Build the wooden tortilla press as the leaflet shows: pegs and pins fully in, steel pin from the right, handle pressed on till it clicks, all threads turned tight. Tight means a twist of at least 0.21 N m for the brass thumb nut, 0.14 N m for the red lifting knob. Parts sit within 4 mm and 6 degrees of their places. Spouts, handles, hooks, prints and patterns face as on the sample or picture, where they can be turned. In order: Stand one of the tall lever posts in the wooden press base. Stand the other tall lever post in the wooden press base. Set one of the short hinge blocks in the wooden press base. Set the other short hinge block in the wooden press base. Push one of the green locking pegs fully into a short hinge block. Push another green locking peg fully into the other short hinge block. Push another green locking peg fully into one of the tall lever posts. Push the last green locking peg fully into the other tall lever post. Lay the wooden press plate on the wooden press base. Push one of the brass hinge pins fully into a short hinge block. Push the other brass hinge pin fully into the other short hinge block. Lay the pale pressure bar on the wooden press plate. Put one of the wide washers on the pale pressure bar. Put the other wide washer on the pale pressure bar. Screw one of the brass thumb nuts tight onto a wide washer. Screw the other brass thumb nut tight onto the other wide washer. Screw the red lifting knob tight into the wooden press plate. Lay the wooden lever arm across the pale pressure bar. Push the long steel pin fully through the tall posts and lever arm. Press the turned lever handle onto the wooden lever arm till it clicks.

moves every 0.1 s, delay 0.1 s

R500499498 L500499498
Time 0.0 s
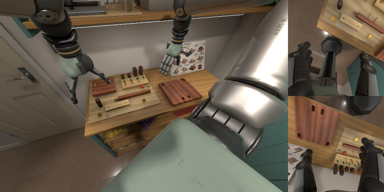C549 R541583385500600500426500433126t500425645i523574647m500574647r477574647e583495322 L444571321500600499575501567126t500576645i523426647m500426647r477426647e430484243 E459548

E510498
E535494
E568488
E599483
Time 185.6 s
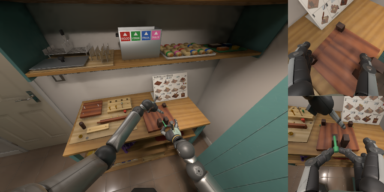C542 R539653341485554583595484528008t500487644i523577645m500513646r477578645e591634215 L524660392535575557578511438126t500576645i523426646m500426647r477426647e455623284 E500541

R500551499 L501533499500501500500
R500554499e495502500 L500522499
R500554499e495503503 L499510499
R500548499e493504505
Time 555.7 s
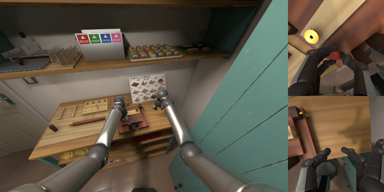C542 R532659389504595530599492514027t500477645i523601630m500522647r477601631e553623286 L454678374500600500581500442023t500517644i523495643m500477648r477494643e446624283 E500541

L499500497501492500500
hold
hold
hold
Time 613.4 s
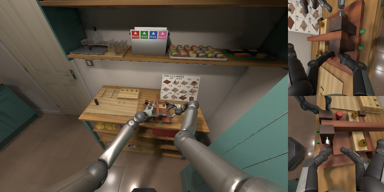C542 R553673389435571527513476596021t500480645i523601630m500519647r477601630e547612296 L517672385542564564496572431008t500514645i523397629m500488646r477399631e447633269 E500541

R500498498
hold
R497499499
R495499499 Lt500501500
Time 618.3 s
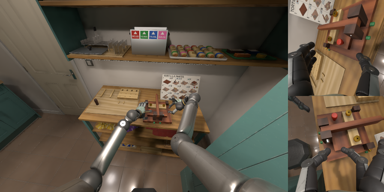C542 R556660388448582524529490595026t500477645i523602629m500521647r477602629e542614294 L499659384536559572516572432109t500564646i523438647m500438647r477438647e442636262 E500541

R519494490483522487500 L440500494502480487500t500494499i500511500m500511500r500510500e486508470
R521497490484523487500 L439500494503480486500t500494499i500511500m500511500r500511500
R521497490486524487500 L438500494504481485500t500493499i500511500m500511500r500511500
R519497490488524486500 L439500494504481484500t500492500i500512500m500511500r500511500
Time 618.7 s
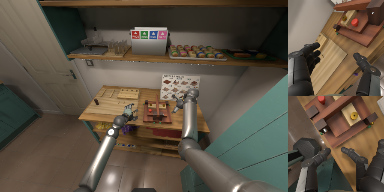C542 R565658384472595516558503581026t500477645i523602629m500521647r477602629e551619290 L473659382525550583549567445088t500557645i523451647m500451647r477450647e437640248 E500541

R516497491491521488500 L439500494505482484500t500491500i500512500m500512500r500511500
R512498493494515491500 L438501494506482484500t500491500i500512500m500512500r500512500
R507498495497508495500 L439500494506483484500t500490500i500506500m500510500r500512500
L439500494507483483500t500490500i500505500m500505500r500505500
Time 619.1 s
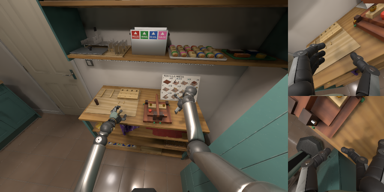C542 R572657381491599509578501562026t500477645i523602629m500521647r477602629e562621289 L446659380512539591576555466065t500548645i523465647m500465647r477463647e436641238 E500541

L438500494508484482500t500490500i500504500m500504500r500505500
R499499499500500500500 L439500495508485482500t500490500e495500496
L438501494509485482500t500497500m500503500
L440501494510486482500t500485497i500509498m500508498r500509498
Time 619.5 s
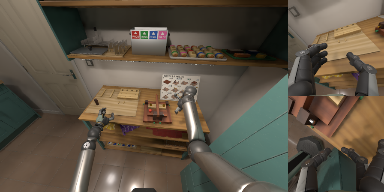C542 R572657381492599509579501561026t500477645i523602629m500521647r477602629e563621289 L419659378500527596593534491050t500537645i523469647m500470647r477469647e435642233 E500541

L444506495510487482500t500498500i500501500m500500499r500501500
L451514496510488483500t500499500m500499500
L465520496509491486500t500501501m500496501
L479520497507493490500
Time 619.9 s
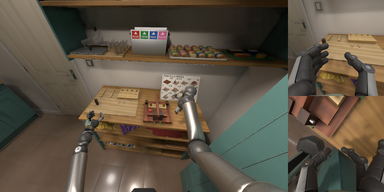C542 R572657381492599509579501561026t500477645i523602629m500521647r477602629e563621289 L396664376487514598599509512044t500533645i523472646m500472646r477471647e434641235 E500541

L490514498504496494500i500499500
R501499499
L500500499
hold
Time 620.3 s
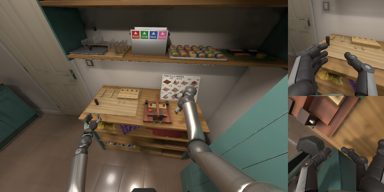C542 R572657381492599509579501561026t500477645i523602629m500521647r477602629e563621289 L392669375484510598599500516044t500532645i523470647m500470647r477471647e435641237 E500541

hold
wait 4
B502501500
B510505500
R500500499 B521510500
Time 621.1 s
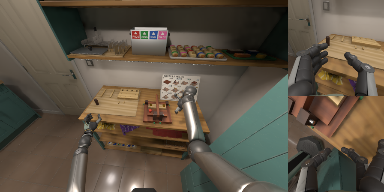C542 R572657381492599509579501561026t500477645i523602629m500521647r477602629e563621289 L392669376484510598599501516044t500532645i523470647m500470647r477471647e435641238 E500541

R499501502 B531515500
B539519500
B546522500
B550523500
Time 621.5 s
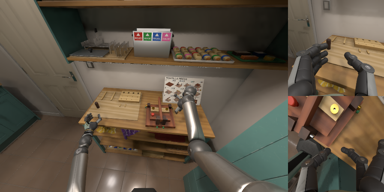C542 R572658381492599509579501561026t500477645i523602629m500521647r477602629e564620288 L392669376483510598599501517044t500532645i523470647m500470647r477471647e435641236 E500541

B552524501
B550524501
B548523500
B541520500
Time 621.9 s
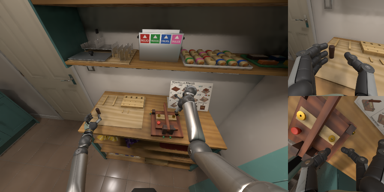C542 R572658380492599509579501561026t500477645i523602629m500521647r477602629e565621286 L392669375484510598599501516044t500532645i523470647m500470647r477471647e436641234 E500541

B534516500
B525512500
B514507500
hold
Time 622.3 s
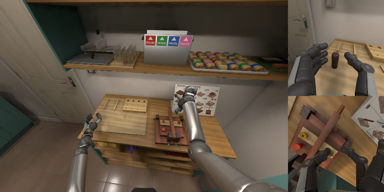C542 R573657380493599509579501561026t500477645i523602629m500521647r477602629e565621286 L392669374484510598599501516044t500532645i523470647m500470647r477471647e436641235 E500541

hold
hold
hold
hold
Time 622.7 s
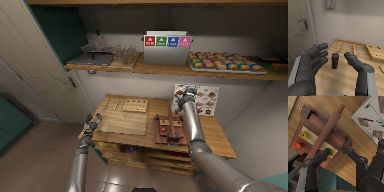C542 R572657381492599509579500561026t500477645i523602629m500521647r477602629e563621290 L392668376484510598599501516044t500532645i523470647m500470647r477471647e434642238 E500541

hold
hold
hold
hold
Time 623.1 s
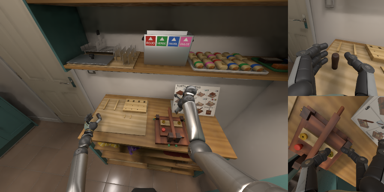C542 R572658380492599509579501561026t500477645i523602629m500521647r477602629e564621289 L392669375484510598599501516044t500532645i523470647m500470647r477471647e435641237 E500541

hold
L501505499
L501513499
L501522499
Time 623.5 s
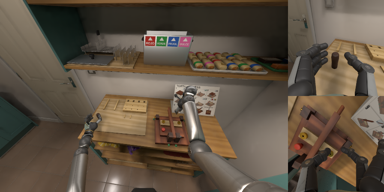C542 R572657381492599509579501561026t500477645i523602629m500521647r477602629e563621289 L392671376484510598599501516044t500532645i523470647m500470647r477471647e435641238 E500541

L502528498
L502524497
L501516497500500499500
L501508498
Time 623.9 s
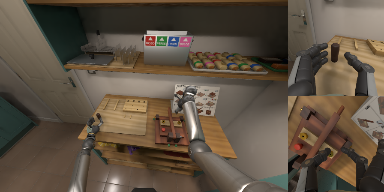C542 R572657381492599509579501561026t500477645i523602629m500521647r477602629e563621289 L393681375484510598599500516044t500532645i523470647m500470647r477471647e434641240 E500541

hold
hold
hold
L499500504
L497501510
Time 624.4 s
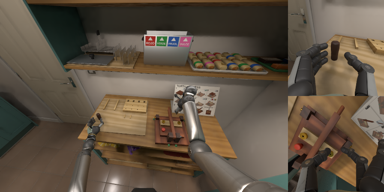C542 R572657381492599509579501561026t500477645i523602629m500521647r477602629e563621289 L393683375484510598599500516044t500532645i523470647m500470647r477471647e433641241 E500541

L495502519
L495504525500500501500
L495506524
L496506518t500498500i500502500m500502500r500502500
